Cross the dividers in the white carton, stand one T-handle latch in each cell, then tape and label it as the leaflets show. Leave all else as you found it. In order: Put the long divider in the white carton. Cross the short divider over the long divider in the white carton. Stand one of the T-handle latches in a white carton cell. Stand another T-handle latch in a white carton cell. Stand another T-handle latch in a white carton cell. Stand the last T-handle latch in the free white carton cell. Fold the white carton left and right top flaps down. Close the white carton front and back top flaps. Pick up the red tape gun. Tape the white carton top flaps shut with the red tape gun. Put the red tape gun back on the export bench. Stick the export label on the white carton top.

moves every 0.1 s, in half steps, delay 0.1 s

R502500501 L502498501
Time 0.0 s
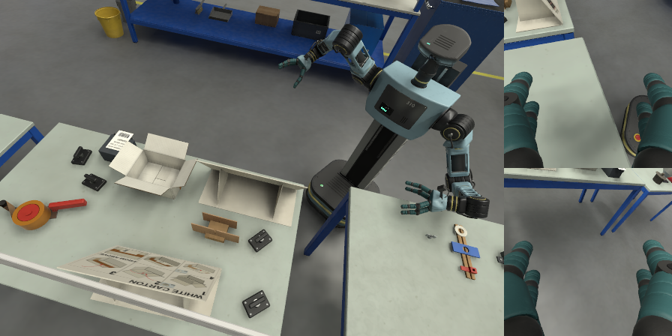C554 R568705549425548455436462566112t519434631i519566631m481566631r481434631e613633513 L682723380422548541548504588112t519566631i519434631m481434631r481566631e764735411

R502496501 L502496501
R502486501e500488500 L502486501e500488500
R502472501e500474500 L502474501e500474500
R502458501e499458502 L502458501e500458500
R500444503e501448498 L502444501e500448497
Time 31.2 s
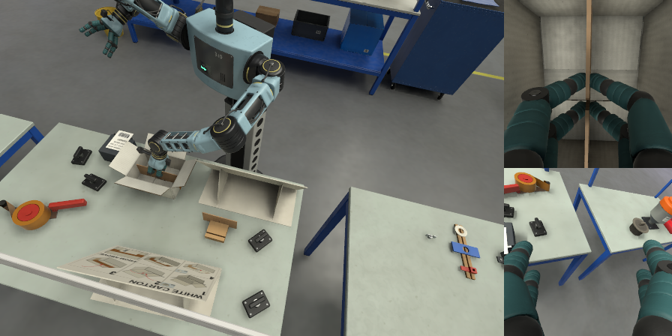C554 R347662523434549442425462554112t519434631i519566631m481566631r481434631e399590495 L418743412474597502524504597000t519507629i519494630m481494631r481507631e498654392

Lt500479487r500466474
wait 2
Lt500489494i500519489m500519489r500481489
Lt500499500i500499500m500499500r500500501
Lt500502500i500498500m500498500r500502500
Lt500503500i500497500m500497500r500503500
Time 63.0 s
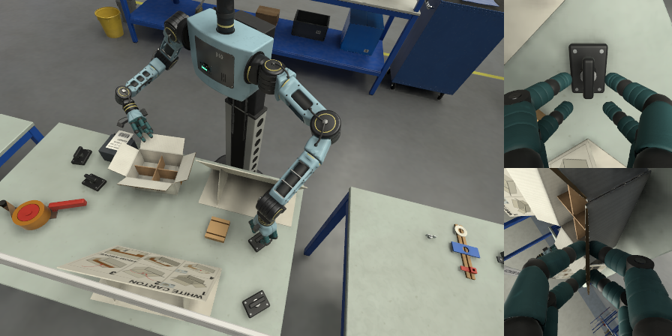C554 R401727447557545431504582557000t519493630i519506631m481506631r481494631e408693549 L532737342500600500561500420034t519525631i519475631m481475631r481525631e573643394

R452500499500470500500
R453498497501470502500
R456500495501472502500
R462498495501476502500
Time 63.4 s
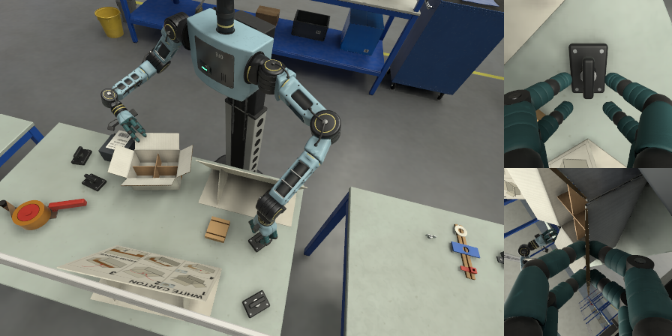C554 R394727447568545442495582557000t519493630i519506631m481506631r481494631e400692540 L532737342500600500561500420034t519525631i519475631m481475631r481525631e573643394

R469498494500480500500
R479498497500486500500t500522487m500466474
R487500497
hold
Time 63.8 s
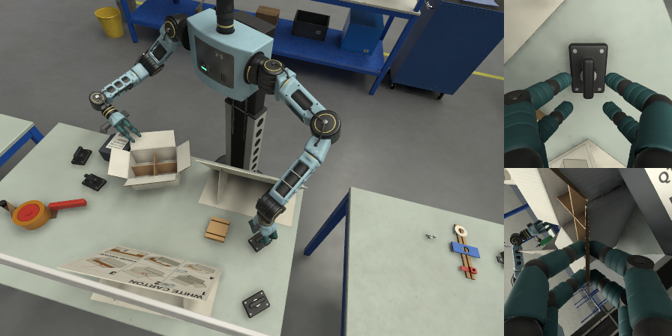C554 R389727446574545450489582556000t519493630i519506631m481506631r481494631e396691533 L532737342500600500561500420034t519525631i519475631m481475631r481525631e573643394

hold
R500498503
hold
hold
Rt500512494i500481489m500481489r500519489 L500522503t500495500i500504500m500505500r500496500
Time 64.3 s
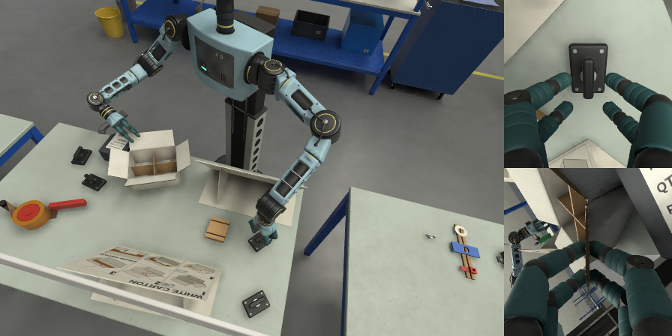C554 R389727446574545450488582556000t519493630i519506631m481506631r481493631e396690532 L532737342500600500561500420034t519525631i519475631m481475631r481525631e574643394

Rt500499500i500499500m500501500r500501500 L503544503500498500500
Rt500498500i500502500m500502500r500498500 L503554503t500495500i500504500r500496500
Rt500496500i500504500m500504500r500496500 L503546503t500495500i500504500m500505500r500496500
R495496507t500490500i500511500m500511500r500489500 L500528503t500495500i500504500m500505500r500496500
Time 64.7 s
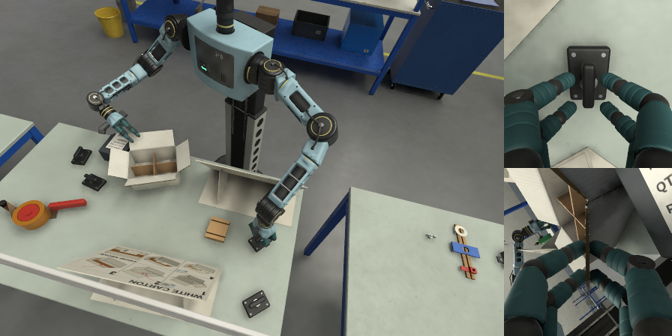C554 R389727446574545450488582556002t519490631i519509631m481509631r481491631e396690533 L532744342500600500561500421024t519519631i519480631m481480631r481521631e571645392

R488492510t500482500i500519499m500518499r500481499 Lt500495500i500504500r500496500
R474484519t500486501i500515500m500514500r500485500 Lt500495500i500504500m500505500r500496500
R462474526t500493500i500509500r500491500 Lt500499500i500504500m500505500r500496500
R453460534r500498500 Lt500501500i500504500m500505500r500496500
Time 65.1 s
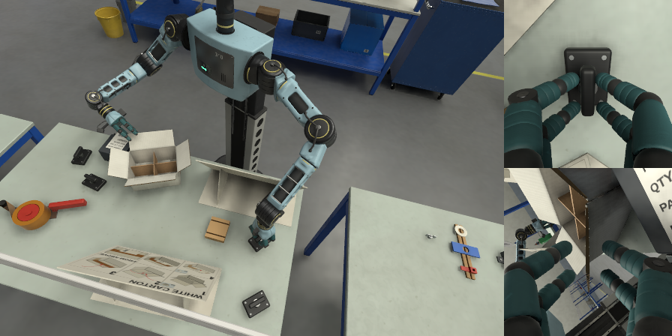C554 R386725448574545450488582556034t519475631i519525631m481524631r481475631e395689533 L532746343500600500561500421014t519514631i519484631m481485631r481517631e570645392

R450446534500498503500 Li500504500m500499500r500496500
R458440528502498514500 Lt500499500i500499500m500501500r500501500
R470436520502496530500e481472527 L501496502t500494498i500507497m500508497r500493497
R474434516501496554500e481466542 L501474502t500489496i500514494m500516493r500486494
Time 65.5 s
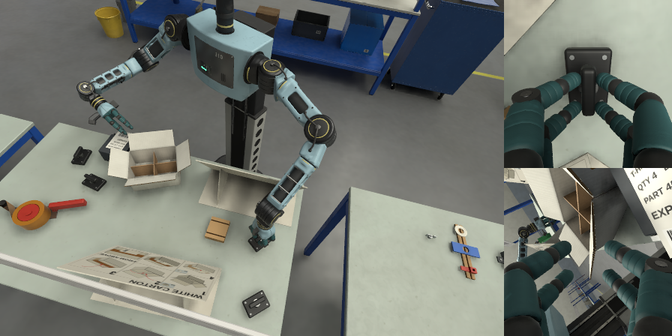C554 R379717453572550451483581556033t519475631i519525631m481525631r481475631e391685536 L532746343500600500561500421014t519515631i519485631m481486631r481516631e570645392

R473434517502494574500e478456552 L498446501t500487494i500519491m500520490r500481491
R465438521503494591500e476444559 L494406502496502501500t500488495i500518492m500519491r500482492
R460448523504492598500e479440559 L487376506493504501500
R452464527502492602500 L474354509488506502500
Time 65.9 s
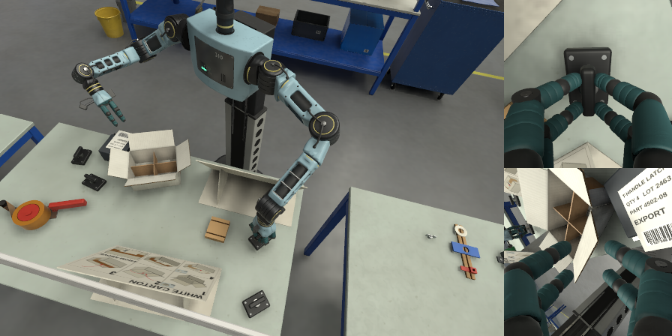C554 R373708455545577454449564557034t519475631i519525631m481525631r481475631e388677545 L532734343500600498561499421010t519513630i519486630m481488630r481514630e575643395

R445478528504492604500 L459344511486508502500
R441490529504492601500 L439346515483510501500
R439496530503492597500e505452556 L419356518483510501500
R442498528501492582500e510466546 L396376522484510503500
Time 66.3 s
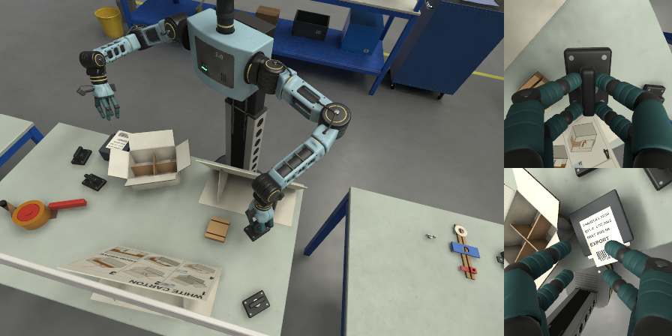C554 R363706460499591457421525556034t519475631i519525631m481525631r481475631e387668555 L523711344498599490557492418010t519513630i519486630m481488630r481514630e580640399

R448498525503494566500 L376396526485512507500
R463498518501496541500 L358424530486512509500e444478455
L348448533488514510500e431476448
R492500506499500508500 L341468537491514511500e417470444
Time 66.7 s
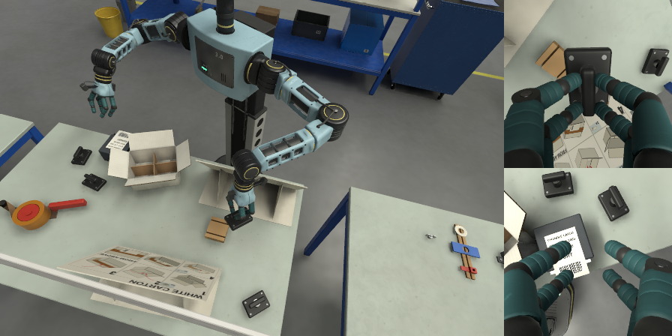C554 R356705463475587458415501553034t519475631i519525631m481525631r481475631e389665560 L503697348494598482552488416010t519513630i519486630m481488630r481514630e573637394

L337484542495516512500
L339492551497516513500
L344496563499516511500
L350498576502516512500
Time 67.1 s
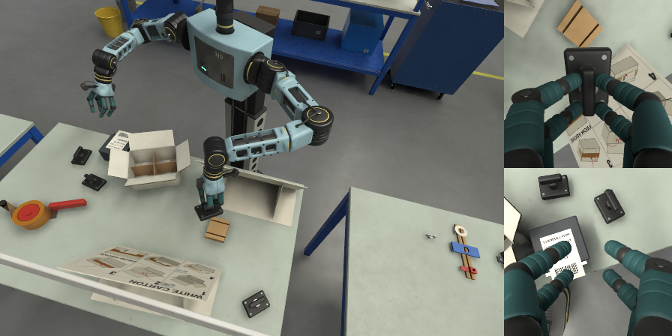C554 R355706463473587458416500554034t519475631i519525631m481525631r481475631e389665560 L477696355488597481546488412010t519513630i519486630m481488630r481514630e558633385

L357498588505516509500
L366498602509516508500
L375498613511516504500e389490483
L385498625513516503500e390490490
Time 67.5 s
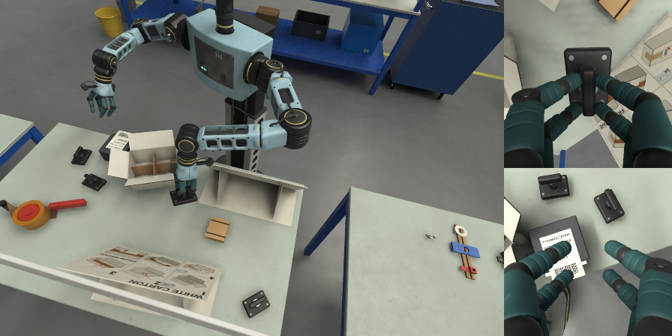C554 R355706463473587458416500554034t519475631i519525631m481525631r481475631e389665560 L456695369483597485539493408010t519513630i519486630m481488630r481514630e541632381

L397500636514514498500e388492497
L411500645516514497500e389496504
L420502651516514494500e391500510
L428504654516514492500e388500519
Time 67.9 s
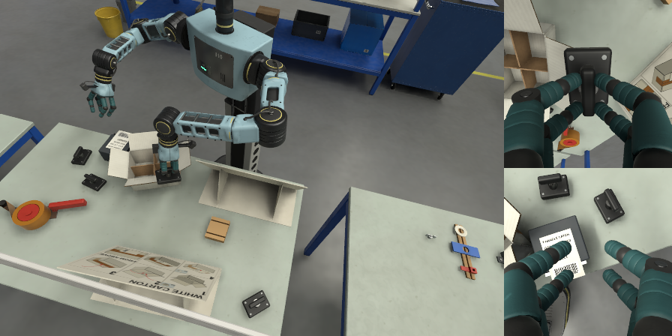C554 R355706463473587458416500554034t519475631i519525631m481525631r481475631e389665560 L440696391484598493532499405010t519513630i519486630m481488630r481514630e524631381

L433510653514512488500
L435522653513512487500
L437538649511510485500
L444560636511510485500
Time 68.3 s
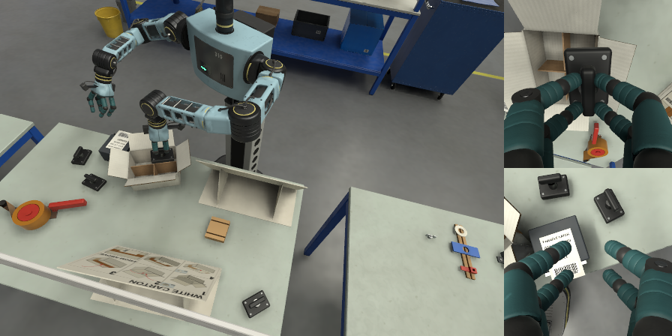C554 R355706463474587458416500554034t519475631i519525631m481525631r481475631e389665560 L428700417492600501525503403010t519513630i519486630m481488630r481514630e505632386

L454580617508508488500
L470588583505506491500
L483584551503504495500
L494558524
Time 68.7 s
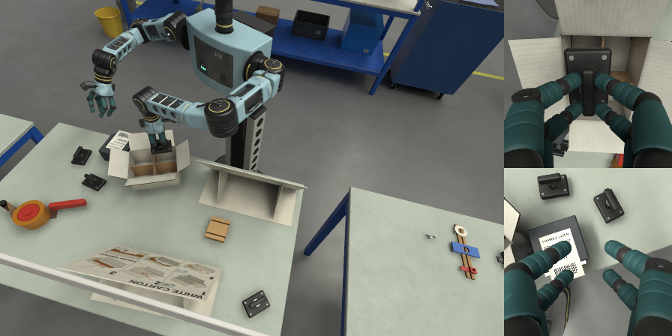C554 R355706463474587458416500554034t519475631i519525631m481525631r481475631e389665560 L423711430498600504522505403010t519513630i519486630m481488630r481514630e491639394

L499532508502502499500
hold
hold
hold
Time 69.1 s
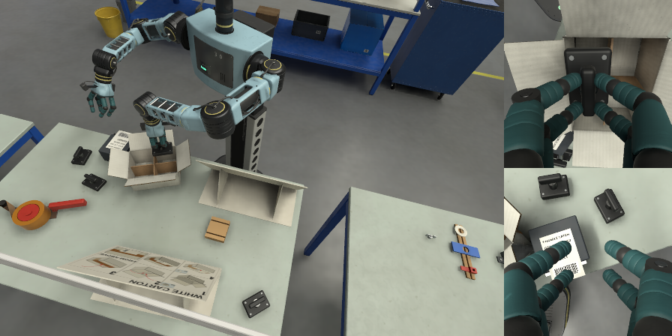C554 R355706463474587458416500554034t519475631i519525631m481525631r481475631e389665560 L423716431499600505521505402010t519513630i519486630m481488630r481514630e490642395

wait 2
L504498499
R506496500 L507498499
R507496499 L509498498
hold
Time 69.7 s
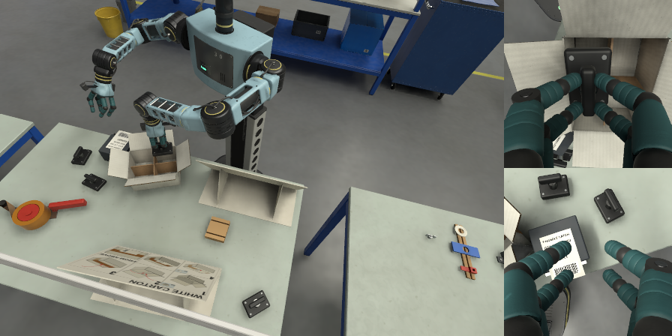C554 R355706463474587458416500554034t519475631i519525631m481525631r481475631e389665560 L423716431499600505521505402010t519513630i519486630m481488630r481514630e490642395

L504498499
hold
hold
L503522500
L503548500
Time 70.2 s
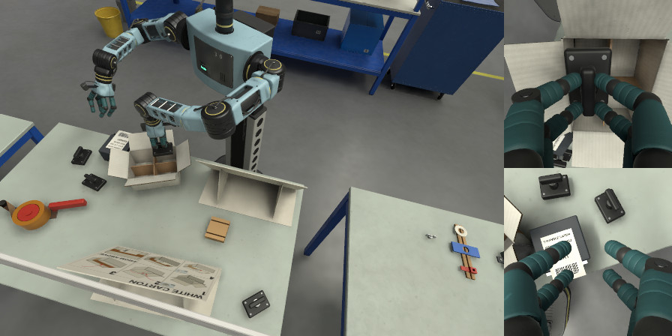C554 R355706463474587458416500554034t519475631i519525631m481525631r481475631e389665560 L423716431499600505521505402010t519513630i519486630m481488630r481514630e490642395

L504572502
L503584500
L504584502
L503580500
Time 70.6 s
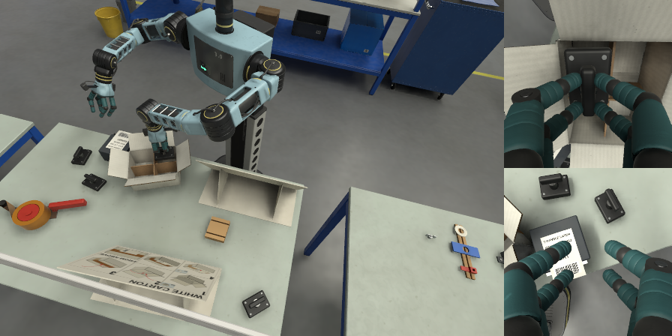C554 R355706463474587458416500554034t519475631i519525631m481525631r481475631e389665560 L423728431500600505521505402010t519513630i519486630m481488630r481514630e489648397

L503568500
L503558500
L504542502
L504528499
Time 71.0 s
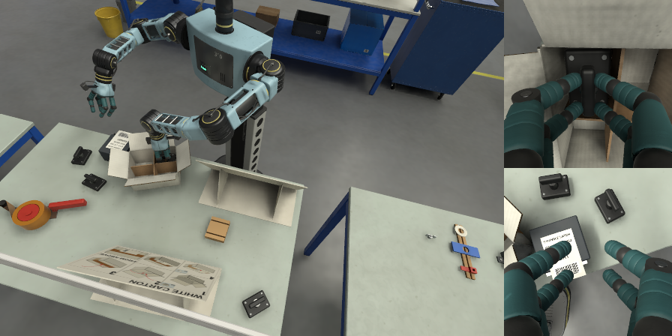C554 R355705463474587458416500554034t519475631i519525631m481525631r481475631e389665560 L423738431499600505521505402010t519513630i519486630m481488630r481514630e488654399

hold
L503504500
hold
hold
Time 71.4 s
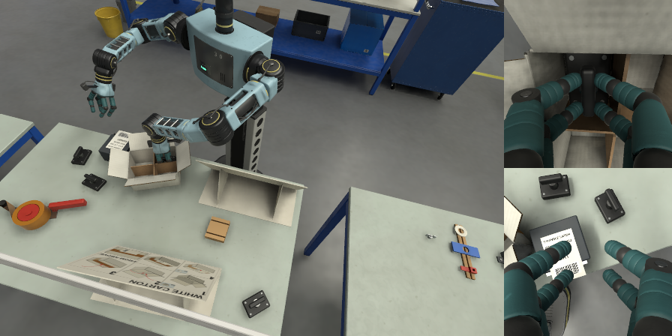C554 R355706463474587458416500554034t519475631i519525631m481525631r481475631e389665560 L423741431499600505521505402010t519513630i519486630m481488630r481514630e488655399

hold
hold
Lt500494498i500509496m500510496r500491497
L503492500t500501500i500501500m500499500r500500501
L503470500t500502500i500498500m500498500r500502500
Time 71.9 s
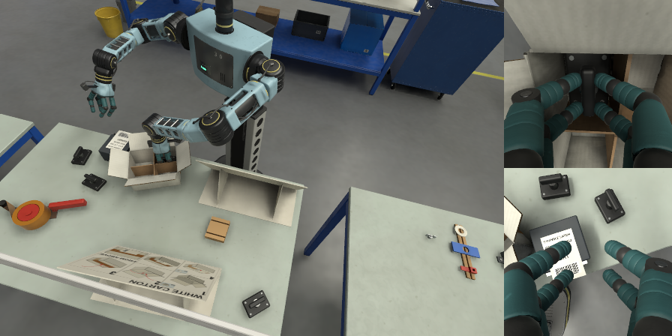C554 R355706463474587458416500554034t519475631i519525631m481525631r481475631e389665560 L423741431499600505521505402012t519514630i519486630m481487631r481515631e488655399

L503442500t500504500i500496500m500496500r500504500
L503402500t500509500i500490500m500490500r500509500
L505374496500498500500t500509500m500490500
L506354479500496503500
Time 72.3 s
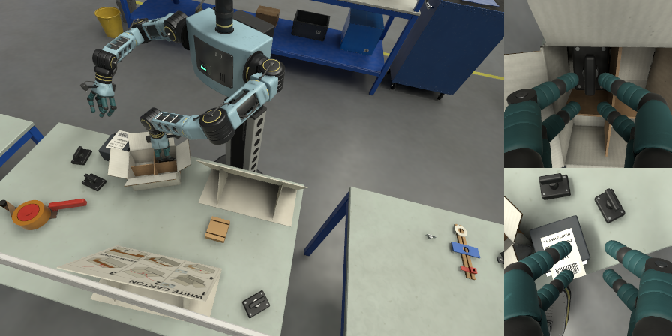C554 R355706463474587458416500554034t519475631i519525631m481525631r481475631e389665560 L423728431499600505522505403027t519522631i519478631m481479631r481522631e489648396

L513352453500494506500t500503500m500496500e540420461
L522376417496492508500
L530408381496490508500
L536442353494490508500
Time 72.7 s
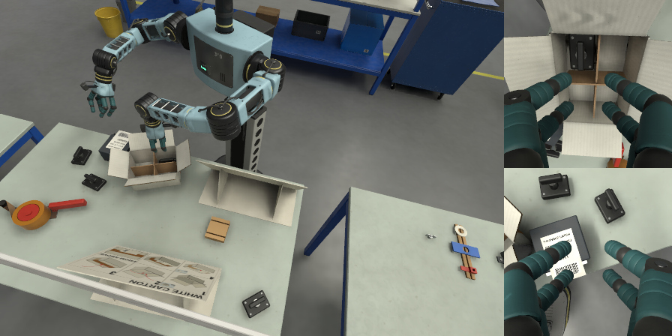C554 R355706463474587458416501554034t519475631i519525631m481525631r481475631e389665560 L425708420494600503525505403033t519525631i519475631m481475631r481525631e498637390

L538464337494488508500
L540478333492488509500
L543484333491486508500
L553486336490484506500
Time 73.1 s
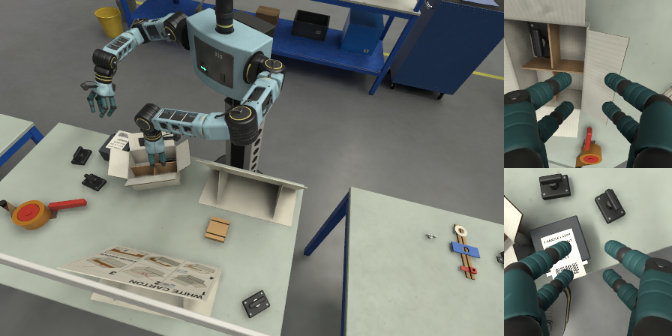C554 R355705463474587458416500554034t519475631i519525631m481525631r481475631e389665560 L431703391489599499532503405033t519525631i519475631m481475631r481525631e511635384

L565488341488484505500
L583490347488484505500
L599492357490484503500
L615494370490482501500e593492493
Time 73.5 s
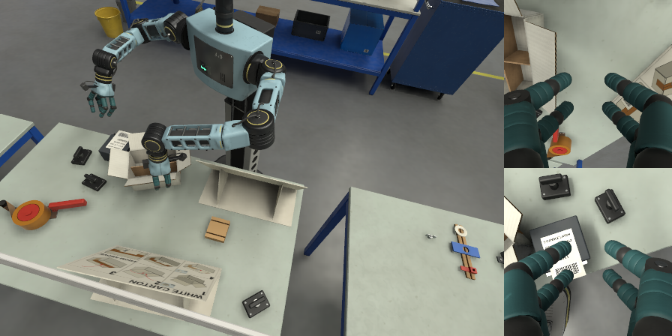C554 R355706463474587458416501554034t519475631i519525631m481525631r481475631e389665560 L441702370487599494539499408033t519525631i519475631m481475631r481525631e524635381

L627498381492482499500
L637500396493482495500
L647502408495482494500
L655504420496482493500
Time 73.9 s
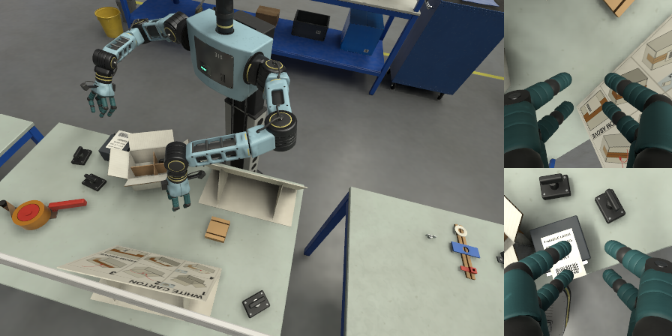C554 R355705463474587458416501554034t519475631i519525631m481525631r481475631e389665560 L461702352489599489547495412033t519525631i519475631m481475631r481525631e540635381

L661506430499482493500
L664508441502484493500
L667510447504484492500
L666514449505484491500
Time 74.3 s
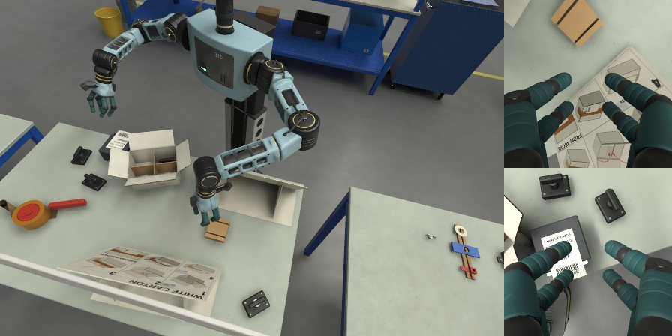C554 R356705463474587458416500554034t519475631i519525631m481525631r481475631e389665560 L486703341493599488555494417033t519525631i519475631m481475631r481525631e557636385

L665520451506484492500e571506535
L663530452509484492500
L662540453509486492500
L657554457510488494500
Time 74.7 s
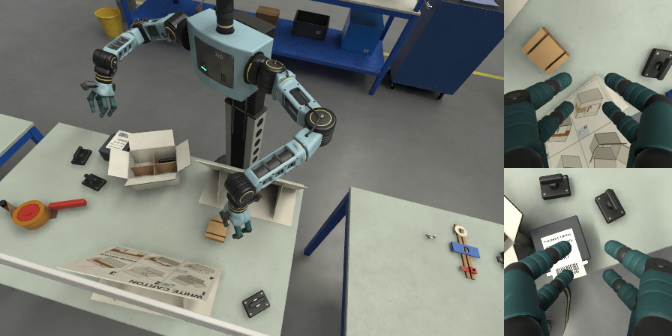C554 R356705463474587458416500554034t519475631i519525631m481525631r481475631e389665560 L512707333497600492562496421033t519525631i519475631m481475631r481525631e567638390

L654566460510488494500
L644578463510490497500
L634584466509490498500
L609580471506492498500
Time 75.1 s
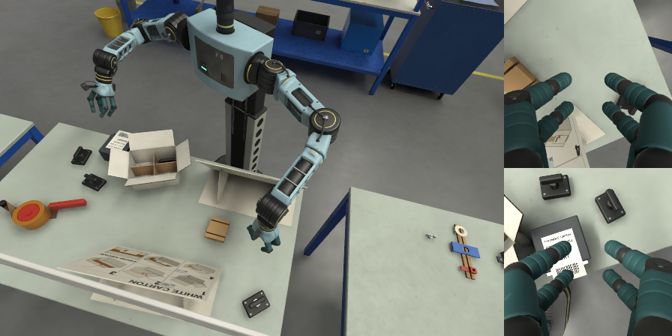C554 R356705463474587458416500554034t519475631i519525631m481525631r481475631e389665560 L537721326499600499566500425033t519525631i519475631m481475631r481525631e570641392

L584570479
L551546489502496499500
L526524497
hold
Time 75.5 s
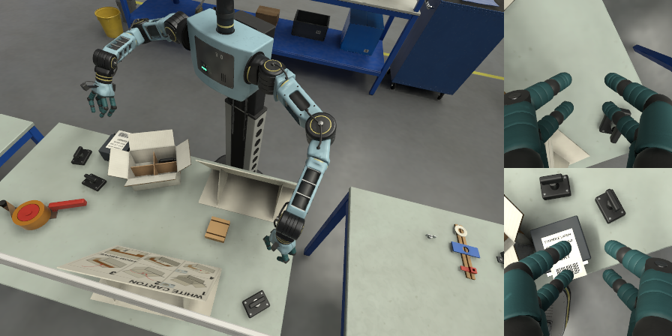C554 R356705462473587458416500554034t519475631i519525631m481525631r481475631e389665560 L546728324500600501568501427033t519525631i519475631m481475631r481525631e569643391

hold
hold
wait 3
L497498503
hold
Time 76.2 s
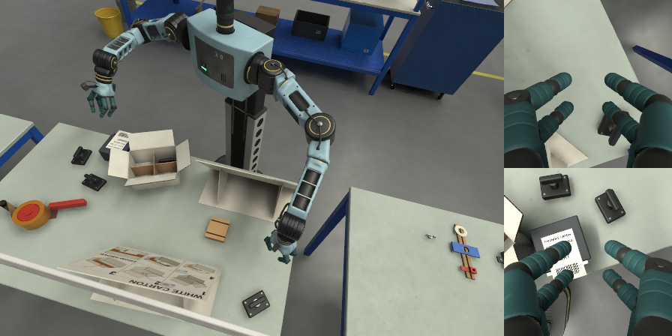C554 R356705462473587458416500554034t519475631i519525631m481525631r481475631e389665560 L546728324500600500568500427033t519525631i519475631m481475631r481525631e569643391

hold
hold
L500498503
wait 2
B500501499
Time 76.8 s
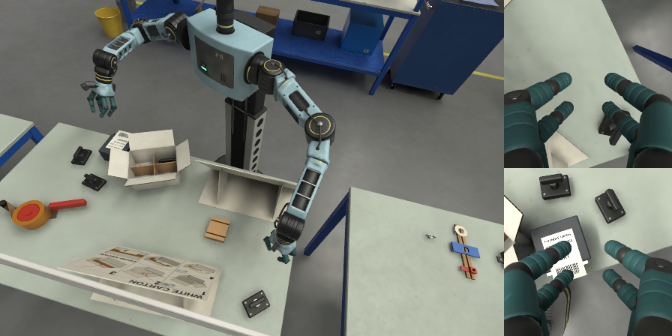C554 R356705463473587458416500554034t519475631i519525631m481525631r481475631e389665560 L545728324500600500568500427033t519525631i519475631m481475631r481525631e569643391

B500508493
B501520483
L503502500 B503534470
B505546460
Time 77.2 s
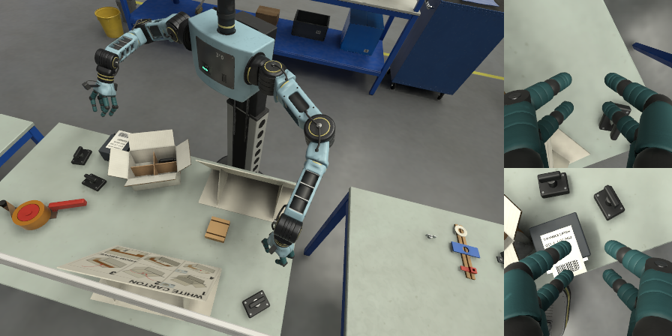C554 R359706465472587459418501557034t519475631i519525631m481525631r481475631e397665560 L542727318500600500565500424033t519525631i519475631m481475631r481525631e569643383

B506554453
B506557450
B505556451
B505550456
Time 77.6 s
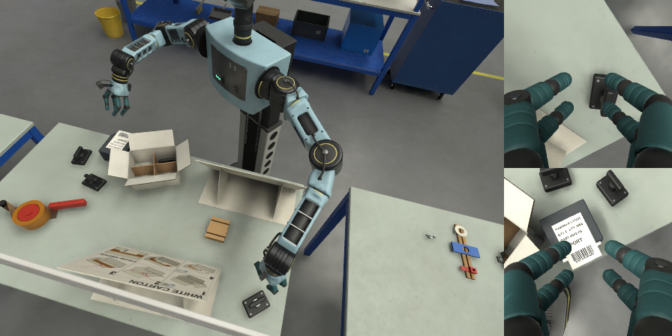C554 R372705466466587463427500568034t519475631i519525631m481525631r481475631e422665557 L534729296500600501554501416033t519525631i519475631m481475631r481525631e568644358

B504539465
B502526477
B501511490
hold
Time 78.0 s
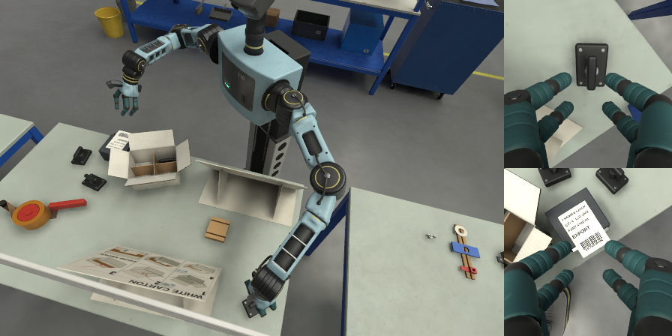C554 R379705467463587466432500573034t519475631i519525631m481525631r481475631e435665554 L527729285500600501548501412033t519525631i519475631m481475631r481525631e566643345

hold
hold
hold
hold
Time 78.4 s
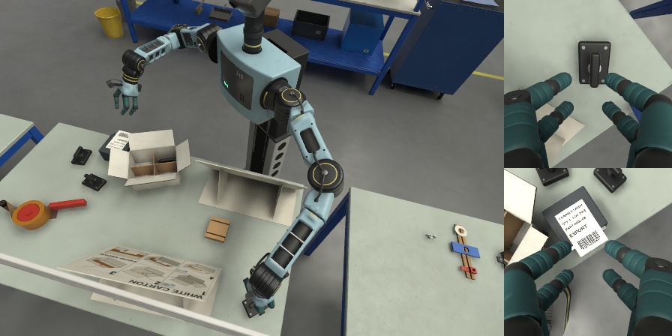C554 R378705468464587466432500573034t519475631i519525631m481525631r481475631e435665554 L527728286500600500548500412033t519525631i519475631m481475631r481525631e566643345

hold
hold
hold
L502530497t500496500i500504500m500504500r500495500
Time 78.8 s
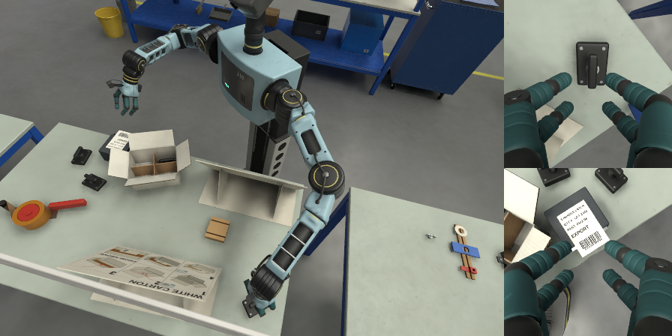C554 R378705468464587466432500573034t519475631i519525631m481525631r481475631e435665554 L527728286500600500548500412033t519525631i519475631m481475631r481525631e566643345

L506564492
L507588490500502500500m500504500r500495500
L503588495t500496500i500504500m500504500r500495500
L503570500t500496500i500504500m500504500r500495500
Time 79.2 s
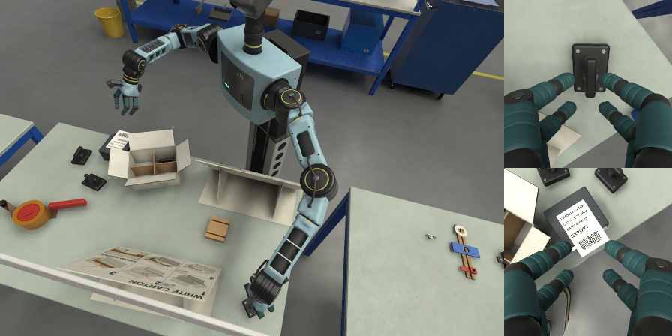C554 R378705468464587466432500573034t519475631i519525631m481525631r481475631e435665554 L527739285500600501547501412025t519520631i519479631m481479631r481520631e560648344

L500546503497500500500i500504500m500504500r500495500
L500524503t500496500i500504500m500504500r500495500
Lt500496500i500504500m500504500r500499500
Li500504500m500504500r500501500
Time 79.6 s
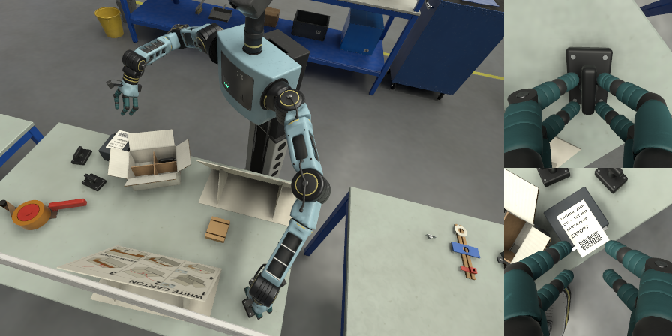C554 R378705468464587466432500573034t519475631i519525631m481525631r481475631e435665554 L528745285500600500547500412016t519516631i519484631m481484631r481515631e557651344

Li500504500m500504500
Lt500501500i500501500m500499500
L502496501t500496499i500506498m500507498r500492498
L502474504t500491496i500513494m500513494r500484494
L501446506t500487495i500518492m500519491r500479491
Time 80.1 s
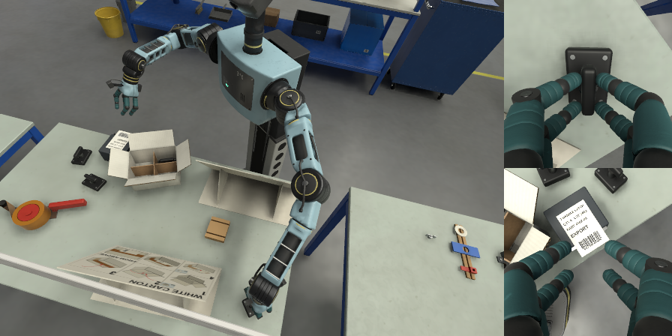C554 R378705468464587466432500573034t519475631i519525631m481525631r481475631e435665554 L527745285500600500547500412012t519514631i519486631m481486631r481514631e558651344

L496406512r500482492
L492374519500502500500
L478354534500504500500
L464350548500504500500
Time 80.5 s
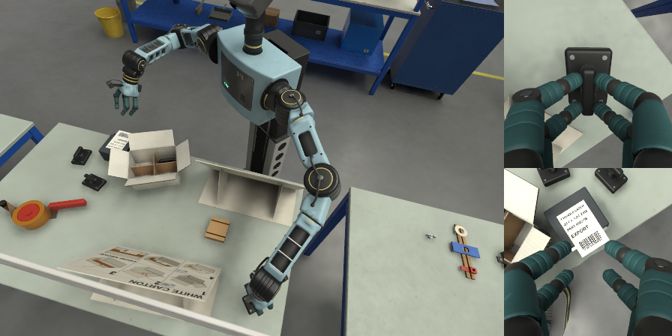C554 R378705468464587466432500573034t519475631i519525631m481525631r481475631e435665554 L526729287500600500546500411011t519514630i519487630m481487630r481513631e567644345

L445358567500504500500
L431372583498506499500
L418388599
L409402607500506500500
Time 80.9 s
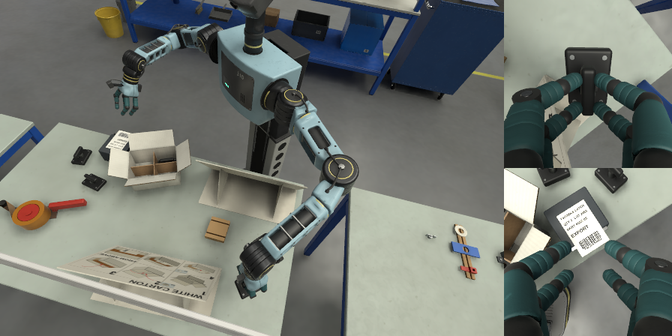C554 R378705468464587466432500573034t519475631i519525631m481525631r481475631e435665554 L517708298500600498544498410011t519514630i519487630m481487630r481513631e574640348

L398416612500508500500
L393426613500508500500e463482486
L386440615501508498500e443480479
L380450616501508498500e429476476
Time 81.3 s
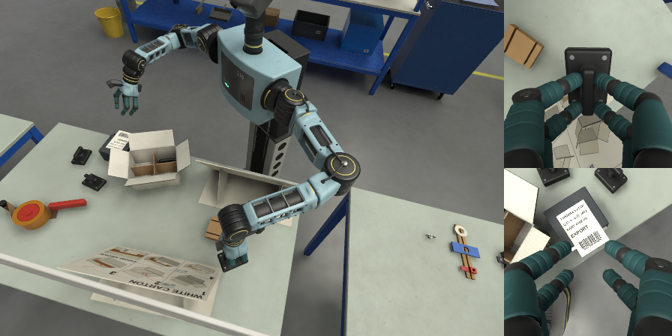C554 R378705468464587466432500573034t519475631i519525631m481525631r481475631e435665554 L500696315500600497541497409011t519514630i519487630m481487630r481513631e571637346

L376464616501508498500e413478475
L373472616500508500500e399478477
L372482615502508501500e388478482
L368488613502508501500
